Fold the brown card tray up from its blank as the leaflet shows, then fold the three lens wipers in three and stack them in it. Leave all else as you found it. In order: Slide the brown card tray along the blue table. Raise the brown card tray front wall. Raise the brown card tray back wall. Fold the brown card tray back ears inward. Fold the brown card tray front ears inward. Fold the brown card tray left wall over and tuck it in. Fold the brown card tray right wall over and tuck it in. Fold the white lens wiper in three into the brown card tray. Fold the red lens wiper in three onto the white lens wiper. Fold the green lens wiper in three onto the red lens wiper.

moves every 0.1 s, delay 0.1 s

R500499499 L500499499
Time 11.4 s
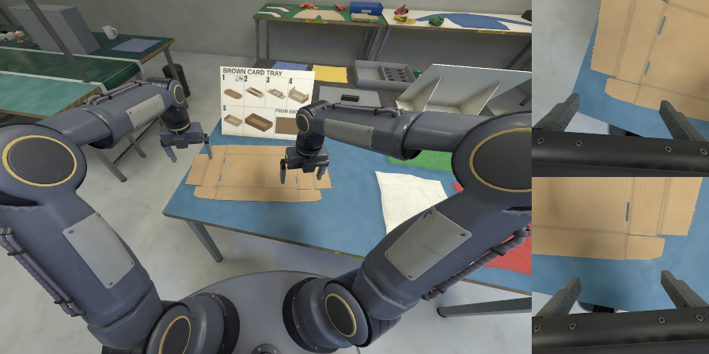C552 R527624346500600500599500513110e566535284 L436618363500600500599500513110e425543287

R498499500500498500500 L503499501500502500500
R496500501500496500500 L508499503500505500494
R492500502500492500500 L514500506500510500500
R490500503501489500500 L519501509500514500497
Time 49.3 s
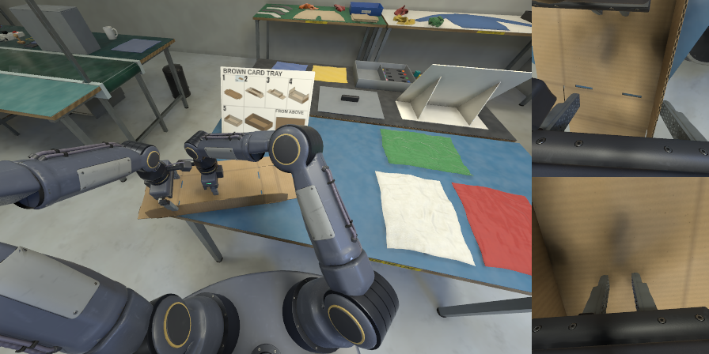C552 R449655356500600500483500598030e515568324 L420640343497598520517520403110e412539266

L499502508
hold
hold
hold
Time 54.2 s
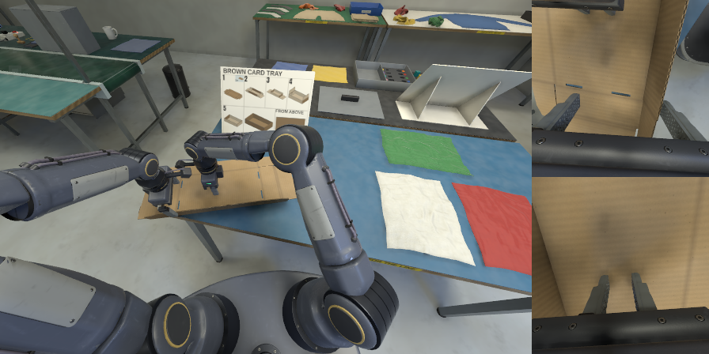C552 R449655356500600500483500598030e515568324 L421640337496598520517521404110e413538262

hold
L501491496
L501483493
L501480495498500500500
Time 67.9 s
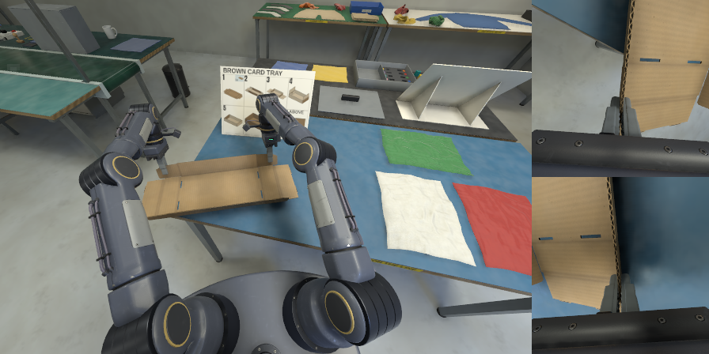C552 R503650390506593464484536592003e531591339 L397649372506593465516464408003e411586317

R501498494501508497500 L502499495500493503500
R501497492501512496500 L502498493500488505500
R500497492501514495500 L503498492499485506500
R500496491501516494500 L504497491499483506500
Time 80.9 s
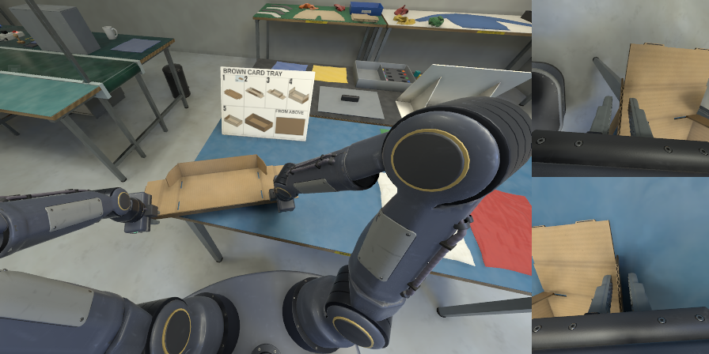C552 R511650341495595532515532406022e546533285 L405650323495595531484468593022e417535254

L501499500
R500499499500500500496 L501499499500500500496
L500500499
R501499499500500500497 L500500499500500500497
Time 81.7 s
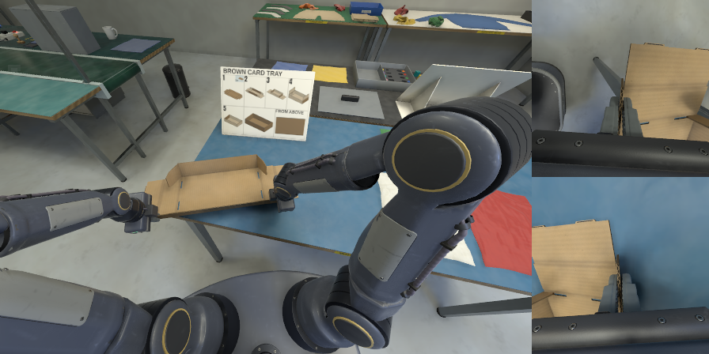C552 R511650341495595531515532406005e546533285 L405650323495595531484469594005e417535255

R500499500500499500500 L500499500500501501500
R500499501501495498500 L500499501500505502500
R499499503501491497500 L500498504500509503500
R499498505501487496500 L500498505499512504500
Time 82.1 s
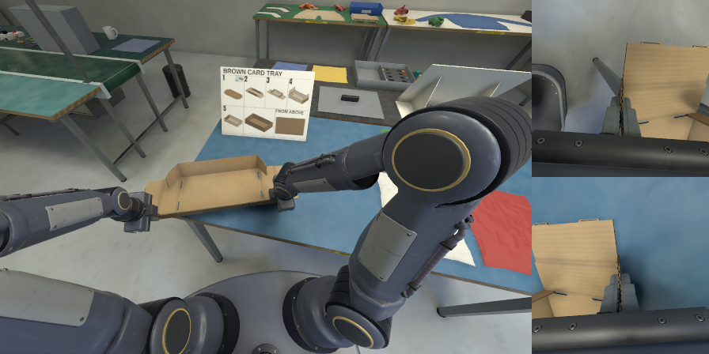C552 R511649342495595532520532407002e546533286 L405649324495595532489468594003e417535255

R498498507501485495506 L501497507499515505506
R498497508501483495500 L501497507499517506500
R497497508501482494500 L502497508499518506500
R496497507501481494500 L502497508499519506500
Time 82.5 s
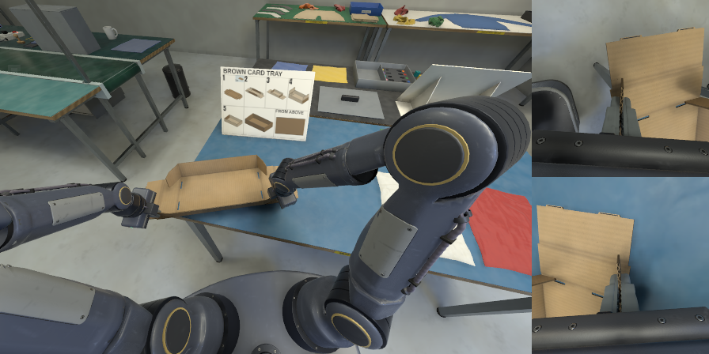C552 R510648345495595532542531414002e547534288 L405648327495595531512469595003e416535256

R496497507501481494500 L503497508499519506500
R495497507501482494500 L503497508499518506500
R495497506501482494500 L504497507500518506500
R494497506502481494500 L504497508500519506500
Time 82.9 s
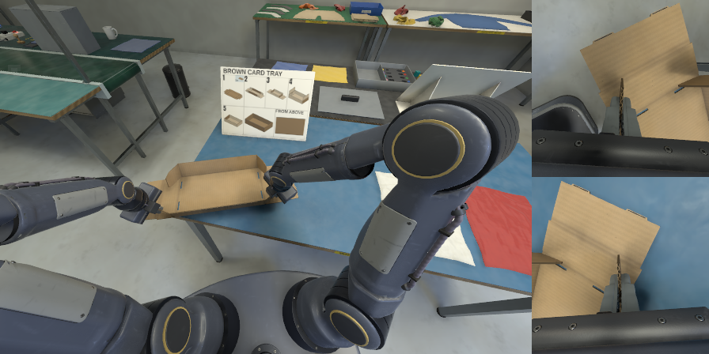C552 R508647348495595531565527429003e548535290 L406647330495595531538473588003e416536258

R494497505501482494500 L505497507499518506500
R493498505501482494500 L505497507499518506500
R493498504501481494500 L506497506499519507500
R493498504501482494500 L507497506500518506500
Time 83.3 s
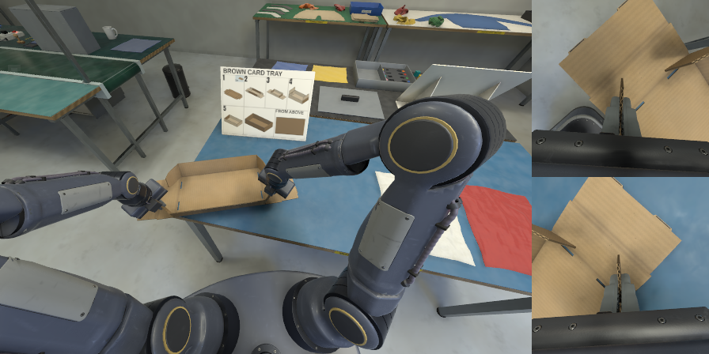C552 R505646350495595531584521449003e548536293 L408646334495595531562479575003e416536259

R493498503501482494500 L507498506500519506500
R492498503501482494500 L507498506499518506500
R492498502501481494500e502504508 L508498505499519506500
R492498502501481494500 L508498504499519506500
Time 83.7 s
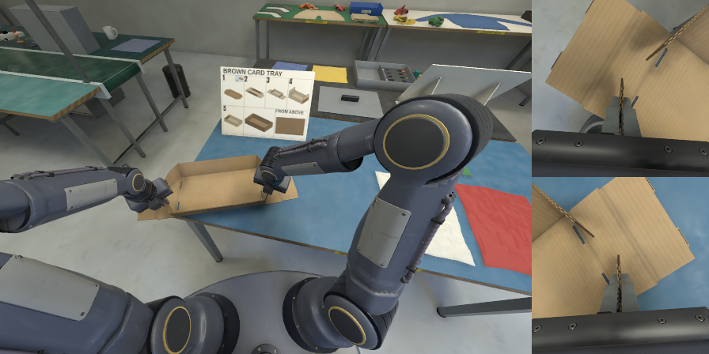C552 R502646352495595531595514473003e548537295 L410646336495595531581486557003e415536261

R492499501501481494500 L509498503500518506500
R491499500501482494500 L509498503500518506500
R491499499501482494500 L509499503499519506500
R491499499501481494500 L509499502499519506500
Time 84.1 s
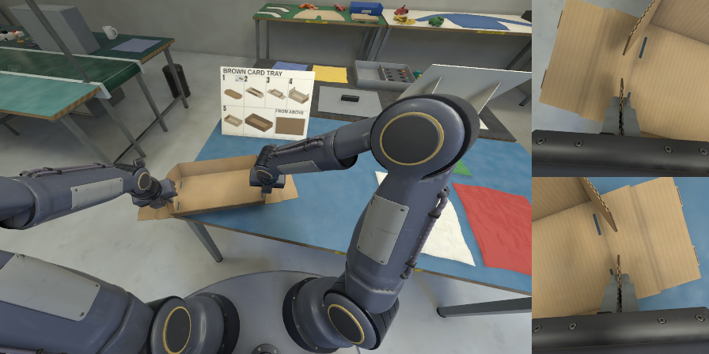C552 R498645352495595532600505499003e548538298 L414645338495595531594494533003e415536262

R492499499501481494500 L509499501499518506500
R492500498501482494500 L510499501499519506500
R492500497501482494500 L510500500499519506500
R492500496501481494500 L510500499499519506500
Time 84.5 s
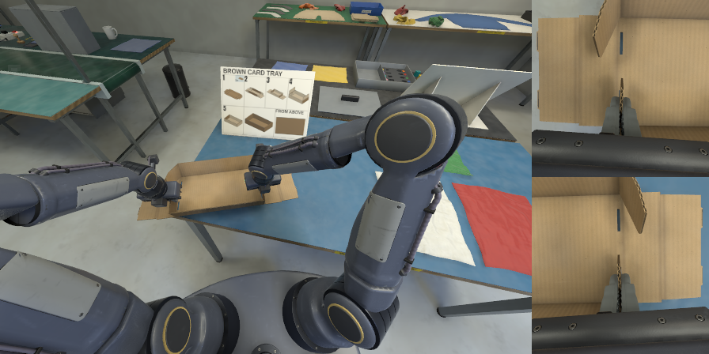C552 R494645352495595531597497526003e547539300 L418645339495595531600503507003e415537263

R492500496501481494500 L510500498499518506500
R492500496501482494500 L509500498499518506500
R493501496501482494500 L509500498499518506500
R493501495501482494500 L509500497499519506500
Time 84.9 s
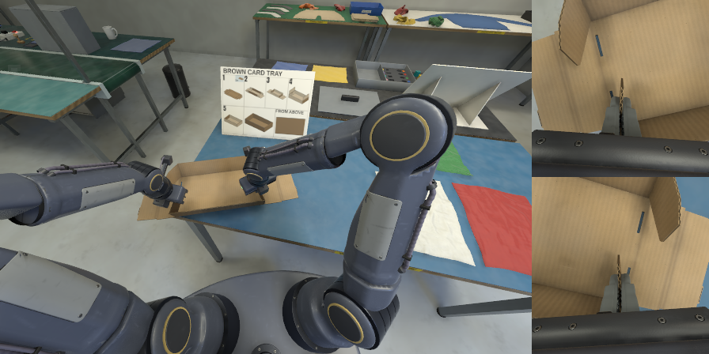C552 R490646350495595531586488550003e546540301 L421645339495595531597512481003e415537263

R494501494501482494500 L509501496499518506500
R494501493501481494500 L509501496500519506500
R494502493501481493500 L509501495499519506500
R495502492501481493500 L508501495499519506500
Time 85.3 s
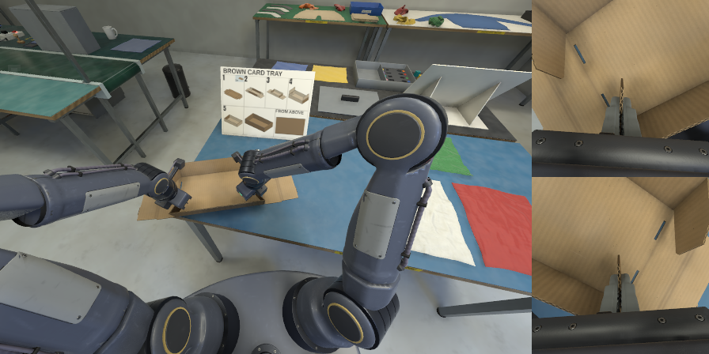C552 R487646348494595531569481570003e545540302 L425646337495595531588520456003e416537263

R495502493501483494500 L507501495499518506500
R497501493501485495500 L506501495500515505500
R498501495501488496500 L505501496500511504500
L503500497500506502500
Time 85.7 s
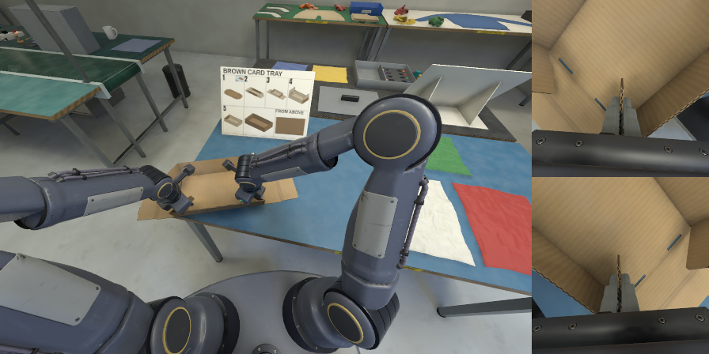C552 R485647346495595532549475584003e544541303 L428647336495595531573525437003e416537263

R500500498
hold
R501500499
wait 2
R502499501500504501500 L498499501500496499500
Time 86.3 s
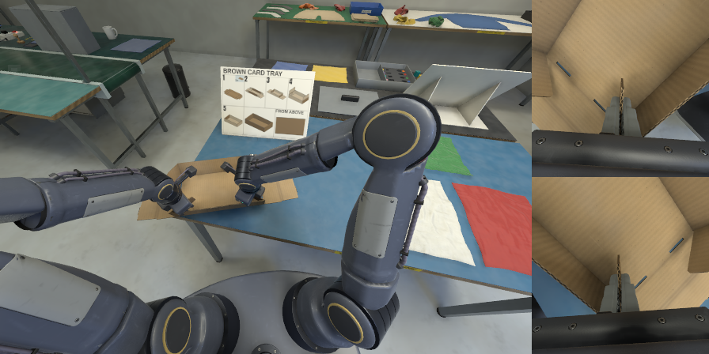C552 R485647345495595532546474585003e544541303 L428647335495595531571526434003e416537263

R504499503499509503500 L497498502500491497500
R505498505499514504500 L495498503501486495500
R506498506499517505500 L493497504501483495500
R507498506499518506500 L492497504501482494500
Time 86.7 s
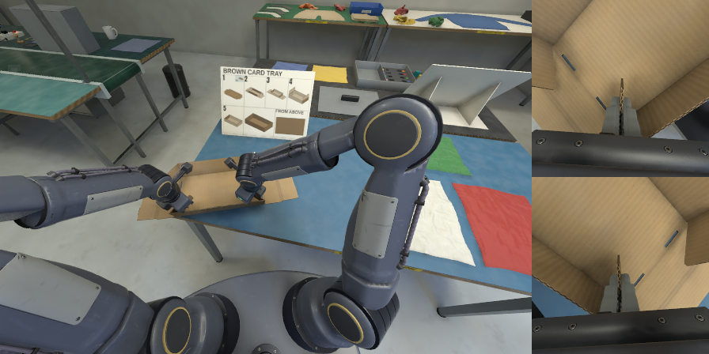C552 R486646347495595531559478578003e544541303 L427646337495595531581522446003e416537263

R507498506500518506500 L492497503501482494500
R508498506500518506500 L492498502501482494500
R508498505499519506500 L491498502501482494500
R509498505499519506500 L491498502501482494500
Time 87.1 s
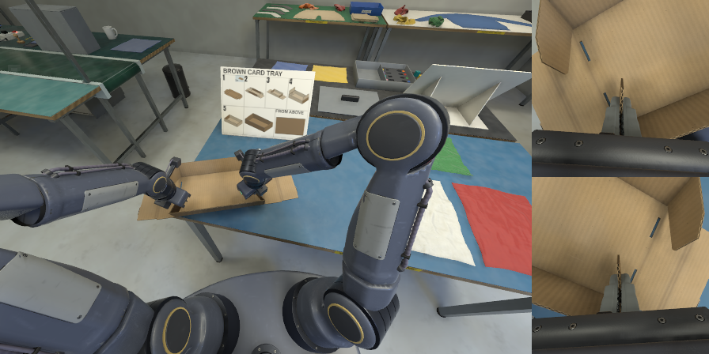C552 R489646349495595531579485560003e545540302 L423646338495595531594515470003e416537263

R509499504500518506500 L492498501501482495500
R509499503500518506500 L491498500501482495500
R509499503499518506500 L492499500501482495500
R510499502499518506500e505500498 L491499500501482494500
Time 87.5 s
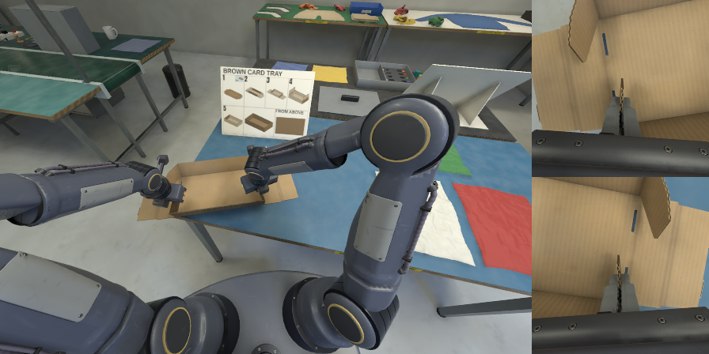C552 R492645351495595531593493537003e546539300 L419645339495595531600507495003e416537263

R510499502499518506500 L491499499501482494500
R510499501500518506500 L491499498501482494500
R509500500500518506500 L491499497501482494500
R508500499499516505500 L493499497501484495500
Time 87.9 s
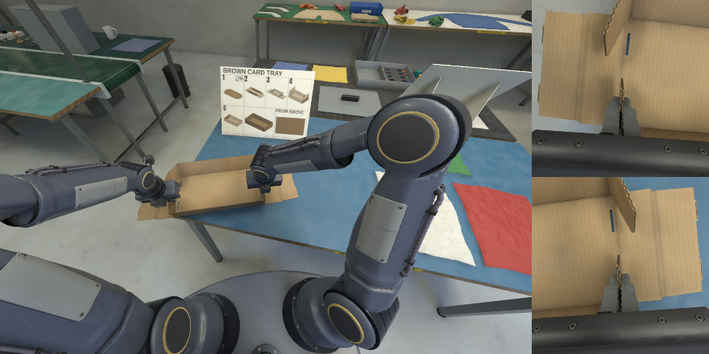C552 R496645352495595532599502511003e547539299 L416645339495595531598498522003e416537262

R508500499499514504527 L494500497501486496527
R506500499500511503500 L496500498501489497500
R505500499500508503500 L497500498501492498500
L499499498500496499500
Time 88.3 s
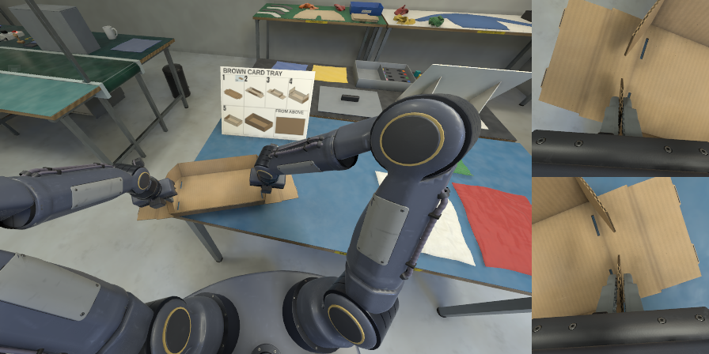C552 R499645352495595532599508492016e548538297 L413645338495595531591492540012e416536262

L500499498
hold
hold
R501491496 L501495498
R501481493 L501489495
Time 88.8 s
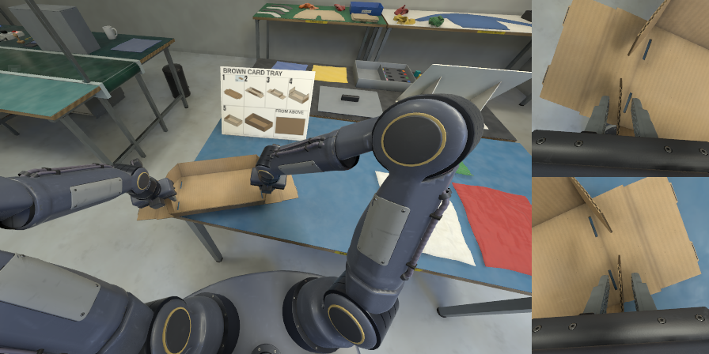C552 R499645352495595532599509490030e548537297 L413645337494595531590492542030e416536261

R502473491500500500500 L502482493
R502472490500499500509 L502479492
R500480493498494499500 L502480493
R498491496497488497517 L501483495
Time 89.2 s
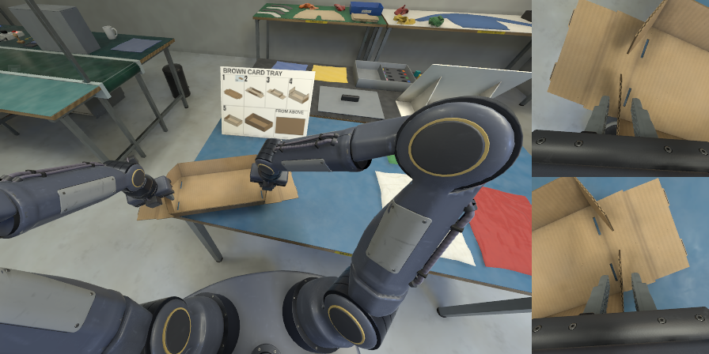C552 R500636349495595532599509491030e553535291 L413639335494595531590492542030e416535255

R497497499496485496500 L500489497499501499500
R495498498496484497509 L499493499499502498495
R494498498496484497500 L496497500498503497500
R492498498496484497509 L492498502497503496491
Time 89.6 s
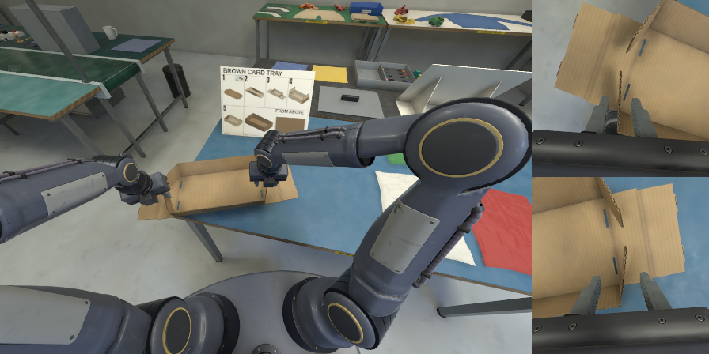C552 R498633348493596526599505509056e555536292 L413634334496595530591491541030e417534251

R490498498496484497500 L487499503496503496500
R490498499496484497508 L484499504496504496497
R489498498496484497500 L481498504497504496500
R489499498496484497509 L479499505497504496496
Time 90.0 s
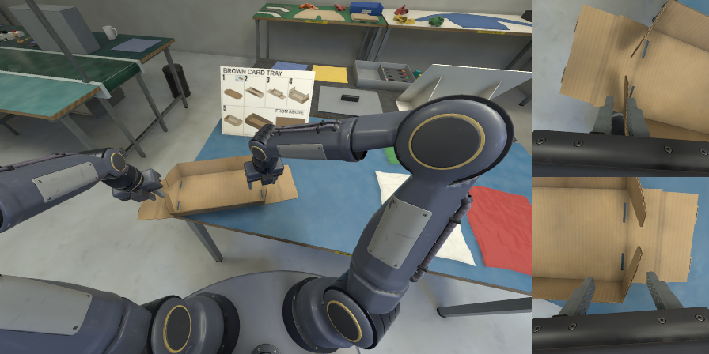C552 R494633348492598518595501532073e554537296 L408634335503597526592487537018e415535255

R488499498496484496500 L478499505497504496500
R488499498496484496508 L479499505496504496497
R488499498496485497500 L480499505496503496500
R488499498496485497509 L481499504497503496500
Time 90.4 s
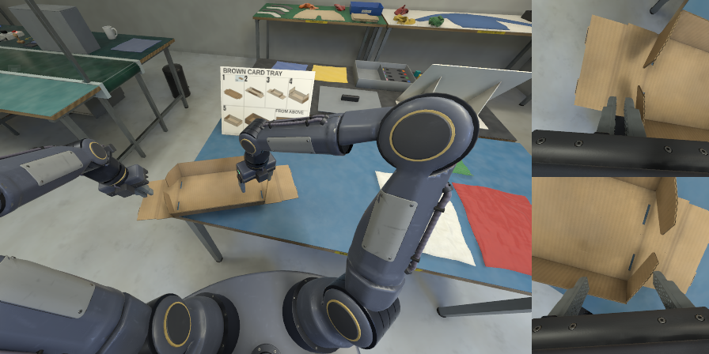C552 R489633347495599511585499553090e551540301 L399634338510597521593483532011e413537260

R488499497496484497500 L483500504498504496500
R488499497496484497509 L484500503499504495500
R490499497496484497500 L483502504499503494500
R490499497497484497500 L483504504499503494497
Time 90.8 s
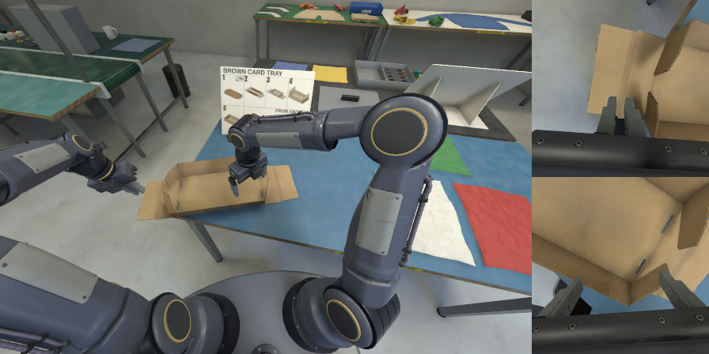C552 R484632346497600504571499571108e547543306 L392634340518597516594478528011e409541266

R490499497497484498500 L482506503499504494500
R490500497498484499500 L482507503500504494500
R490500497499484500500 L483509503500503494500
R488500497499483500500 L483510503499503494500
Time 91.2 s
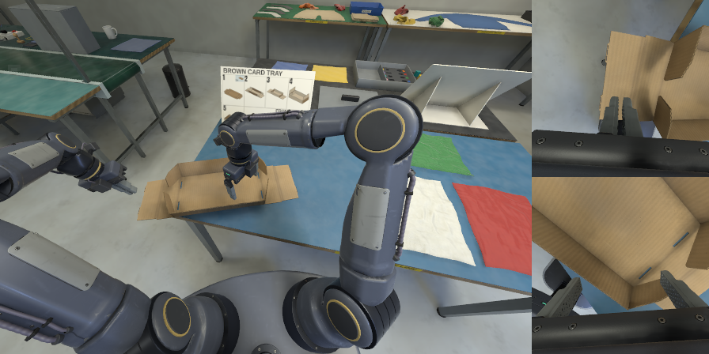C552 R480632345500600499553500585108e544545310 L384636341527595514593470523006e403546272

R488501497499483500500 L485511503499503494500
R488501497499483501500 L486511503499503494495
R488501497499483501500 L488512502500503494500
R489501497499484501500e494509511 L491511501500504495500
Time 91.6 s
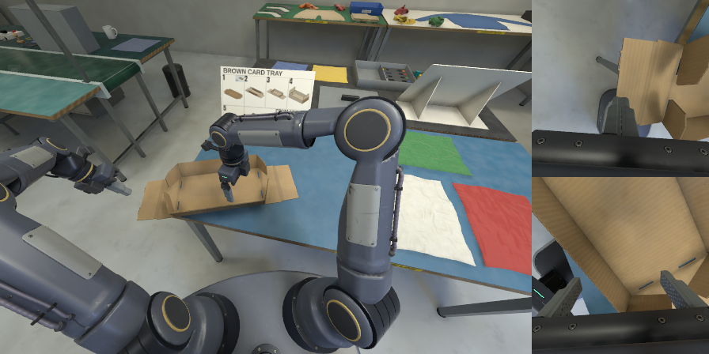C552 R474633344500600498530502595108e541548313 L377641343537592511590462520000e397553278

R490502497499484500500 L493512500500504495500
R491503497499483500500 L496512501499503494500
R492503497499483501500 L499513500499502496500
R494503498499484501500 L502513500500501498500
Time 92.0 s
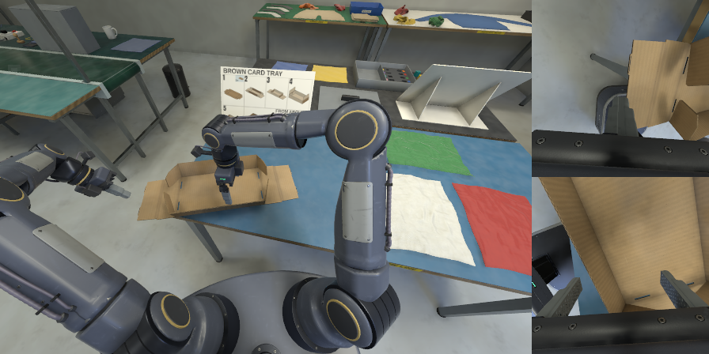C552 R470634343501600496507504600108e538551316 L374647343545589509588455515000e392561282

R497504498499486500500 L505512500
R499507498499488500500 L506514500
R500516499499493500500 L509515501
R501526500 L511515501
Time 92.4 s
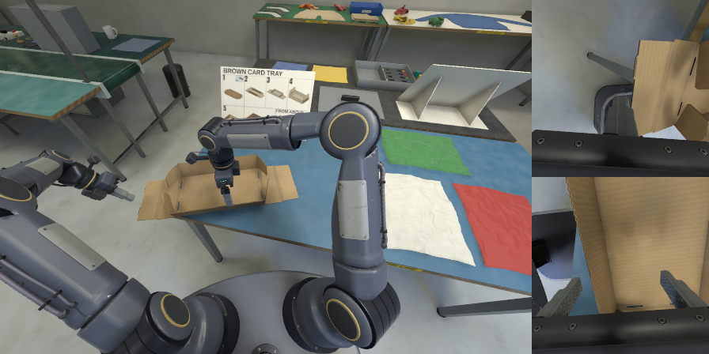C552 R468636343501600495486505599108e537554319 L375653344546588508587453514000e390564284

R501532499 L512515501
R501530499 L510512501
R501525499 L509509500
R501518499 L507506500500500500500
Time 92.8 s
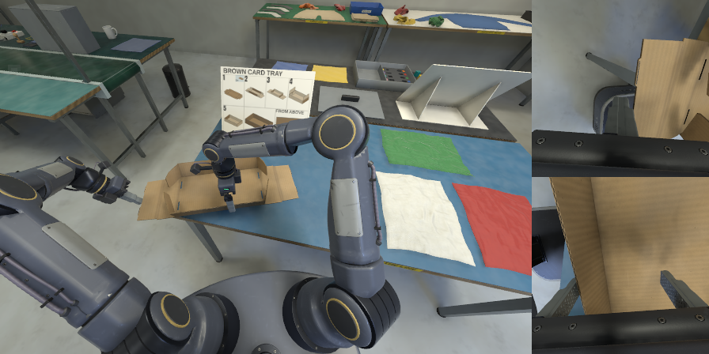C552 R468648343502600494484506598108e534558322 L379659344546588508587453514000e390565285

R501509499
L502500500
hold
hold
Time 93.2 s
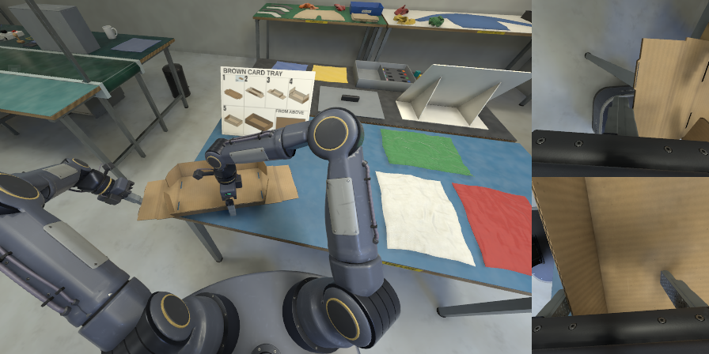C552 R468653343502600494484506599108e533560323 L381661344547588508587453514000e390565286

R501500499
R501503499
R501506499
R501507499
R501508499500499500500
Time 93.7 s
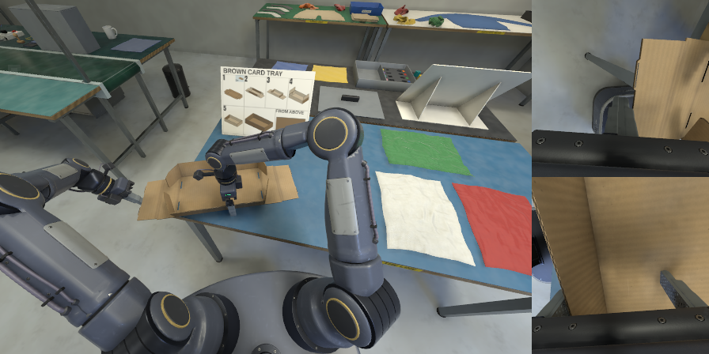C552 R468654343501600495484505599108e533560324 L381661345547588508587453514000e390565286

hold
R501507498498499500503
hold
hold
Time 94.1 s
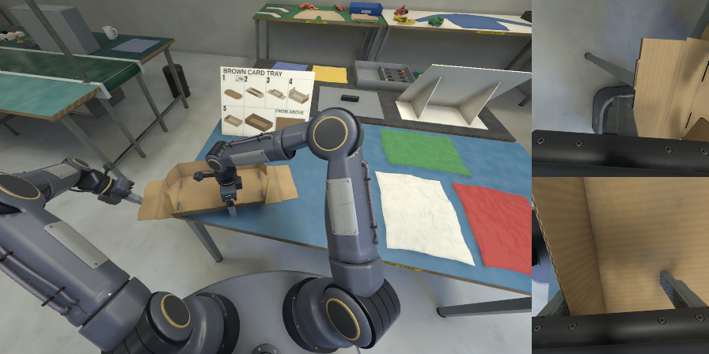C552 R468654343501600497484503599107e533559323 L380661345547588508587453514000e390566286

hold
hold
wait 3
L503498500
L505496500
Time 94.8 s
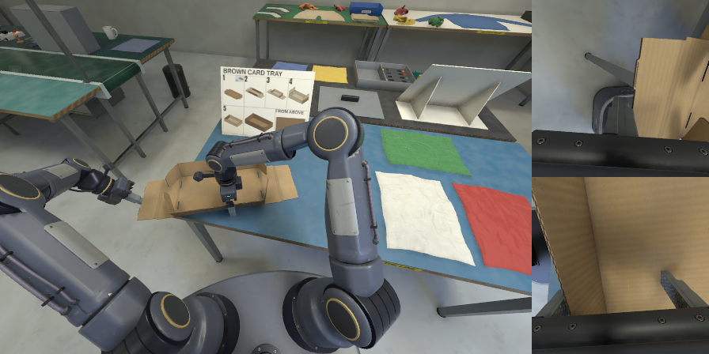C552 R467654343501600497484503599109e533559323 L380661345547588508587453514000e390566286

L505491500
L502486500
L502482500
L503480500
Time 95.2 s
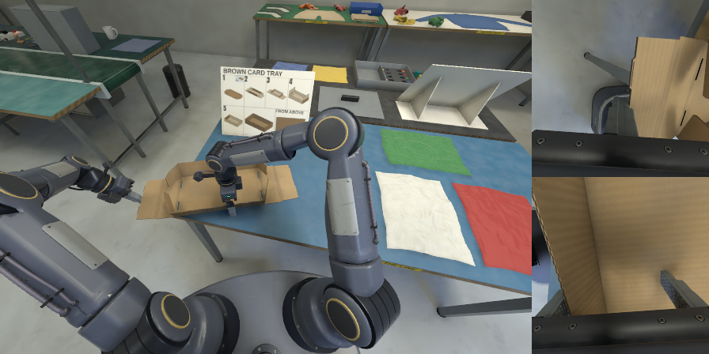C552 R468654343501600497484503599109e533559323 L382658345547588508587453515000e391564286

R501507499 L505478500
L506477500
L508476501
L510475501
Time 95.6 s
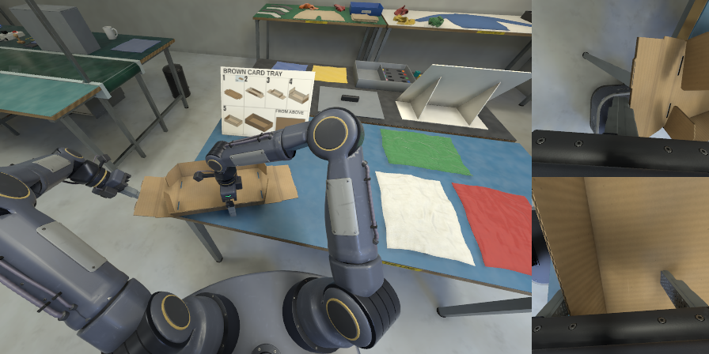C552 R467654343501600497484503599108e533559323 L383650345546588508587453514000e393560283

L512476501
R502507498 L513477501
L515479502
L517480502
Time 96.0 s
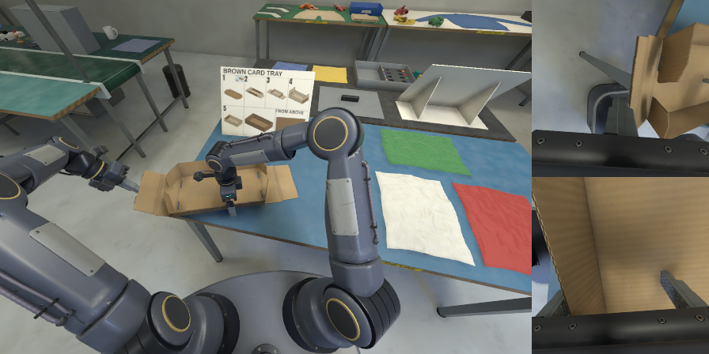C552 R467654343501600498484503599109e533559323 L387640346546588508587453515000e397555281

L519481503
L520483503
L521485503500500501500
L521487503500500502500
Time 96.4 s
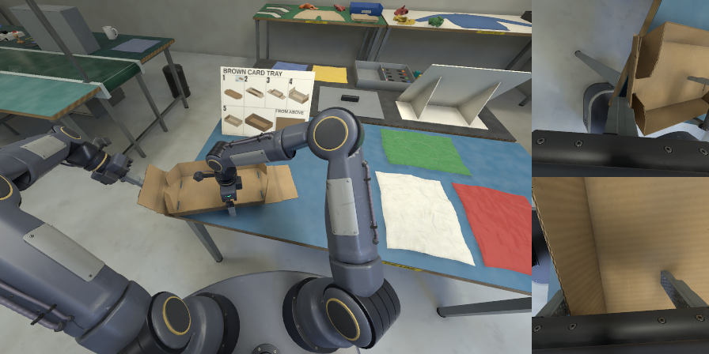C552 R467655343500600498484502599109e533559323 L394633347546588508587453515000e400550278

L522489503500500502500
L522491503500500502500
L521493503500500502500
L520494502499500502500
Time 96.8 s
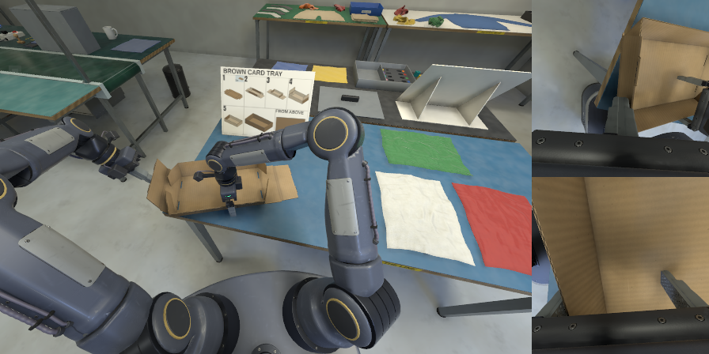C552 R467655343500600498484502599109e533559323 L403629348544590508588456515000e404547276

L517496502499500502500
L514497502500500502500
L508498501
L503499500500500501500
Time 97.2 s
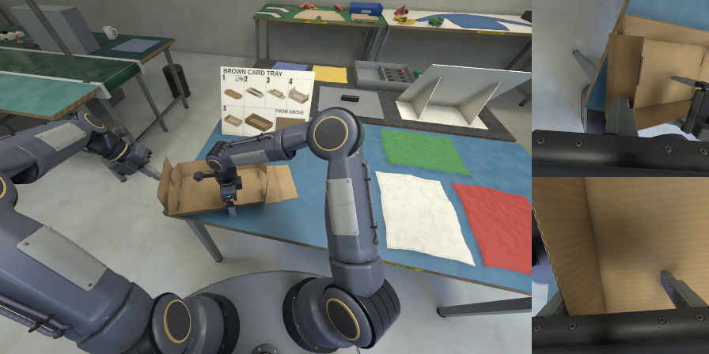C552 R467654343500600498484502599109e533559323 L409627350541591507590459515000e407545276

hold
hold
R502507498497500499497
R502507499
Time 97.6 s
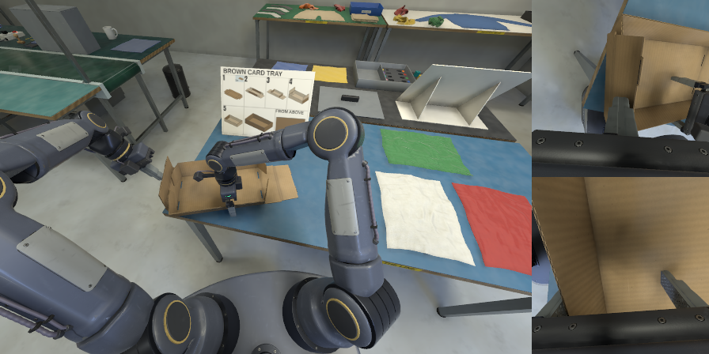C552 R467655343500600498484502599109e533559323 L410627350540591507590459515000e407545276

R501507500496500499492
R502507500
R502507499496499499495
R502508500
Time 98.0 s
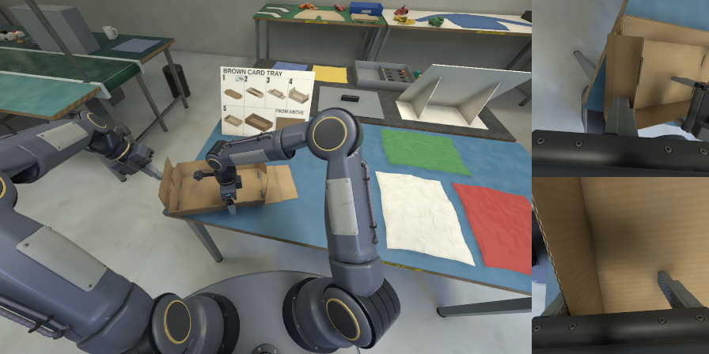C552 R467655344500600498484502599098e533560323 L410627350540591507590459515000e407545276

R502508499497500499495
R501508500
R502507499496500499495
R502508500
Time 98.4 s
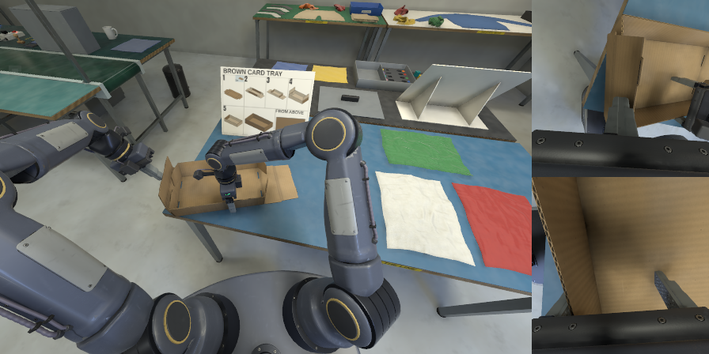C552 R467655345501600498484502599089e532560324 L410627350540591507590459515000e407545276

R502508499
R502508499
hold
R502507499
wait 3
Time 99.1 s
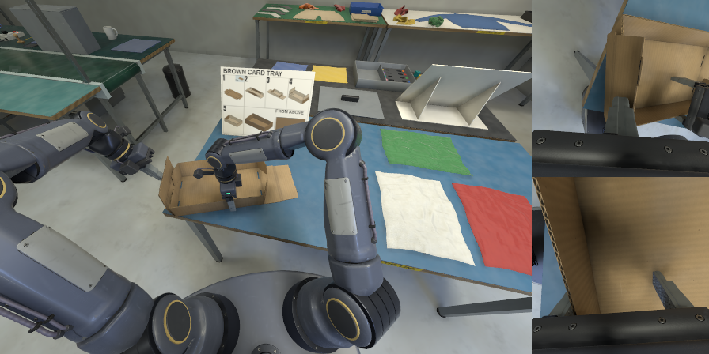C552 R467655346501600497484503599087e532560324 L410627350540591507590459515000e407545276

L503499499
L505499500
L509498501
L512498501500500502500
L514499502
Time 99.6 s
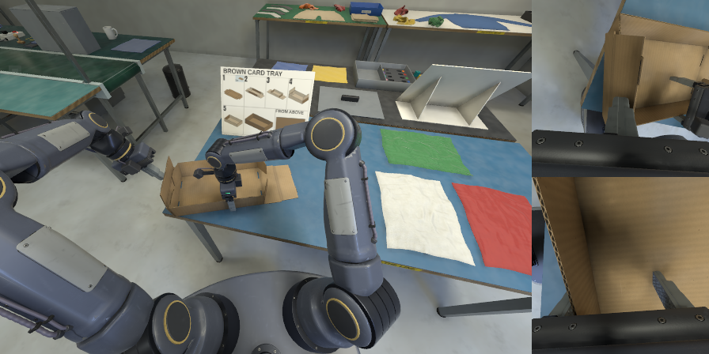C552 R467655346501600497484503599087e532560324 L412627350540591507590459515000e408544276

L514501501499500502500
L513503501499501502500
L513504501500501503500
L513506501500500503500
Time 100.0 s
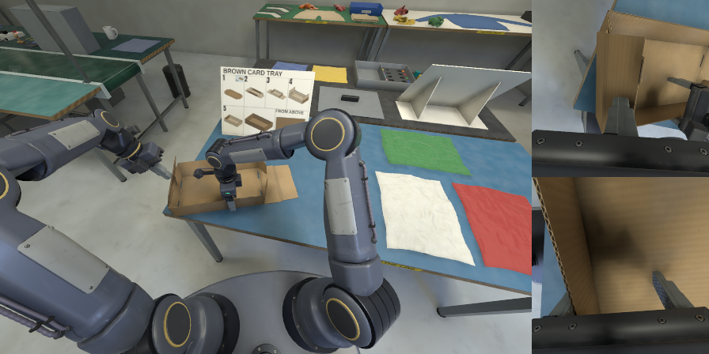C552 R467655346501600497484503599087e532560324 L417627351537593506591463515000e410544276

L513508501
L512509501
L511510501
L507507500500500500500
